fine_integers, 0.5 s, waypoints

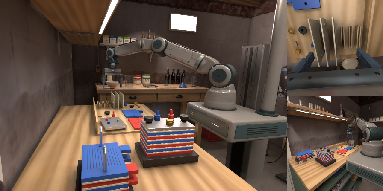R 536 -520 1021, 0 -1 -100, 100 2 0, 109. Base. Camera 680 756 1180, -28 -95 -17, -96 27 4
53589,-51962,102060,21994,22373,-77,10902,0,0,0

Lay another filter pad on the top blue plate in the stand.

53670,-51745,100195,19557,19878,-4543,1306,22,0,-1
